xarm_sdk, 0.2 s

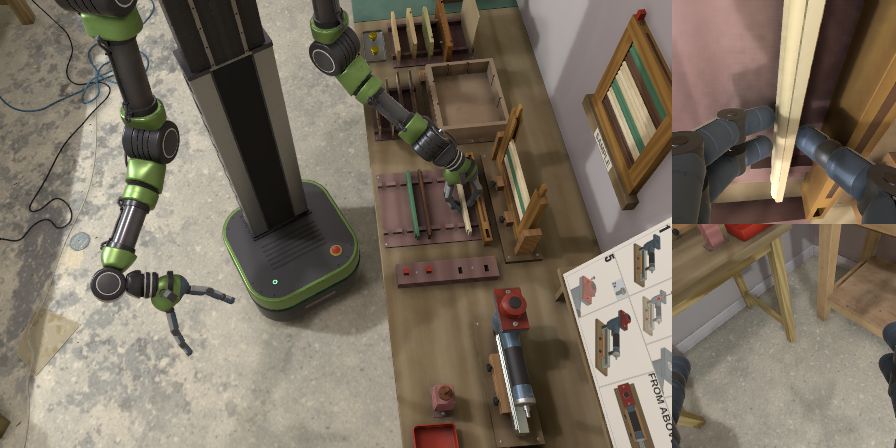R 516 -348 186, 74 37 -56, 41 -91 -6, 126, tips 0 -75 146, 12 74 147, -12 74 147. L 478 418 24, 37 -2 -93, 42 90 15, 13, tips 0 15 145, 12 -15 146, -12 -15 147. Base. Camera 1074 -216 1395, -46 18 -87, 48 88 -7
right.set_servo_cartesian([515.8, -347.6, 186.2, -174.3, -55.6, 19.3])
right.set_gripper_position(850)
right.move_thumb(0.0, -74.8, 145.6)
right.move_index(11.5, 73.6, 146.7)
right.move_middle(-11.5, 73.6, 146.7)
left.set_servo_cartesian([477.8, 418.4, 24.0, 171.1, 19.8, 152.1])
left.set_gripper_position(87)
left.move_thumb(0.0, 15.5, 145.1)
left.move_index(11.5, -14.5, 146.4)
left.move_middle(-11.5, -14.6, 147.1)
base.move(0.0, 0.0, 0.0)

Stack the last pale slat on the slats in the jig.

right.set_servo_cartesian([515.7, -347.6, 186.3, -174.3, -55.6, 19.4])
left.set_servo_cartesian([477.8, 418.6, 24.1, 171.1, 19.8, 152.1])
left.set_gripper_position(49)
left.move_thumb(0.0, 11.5, 145.1)
left.move_index(11.5, -9.5, 146.4)
left.move_middle(-11.5, -8.6, 146.1)
base.move(0.0, -0.1, 0.0)
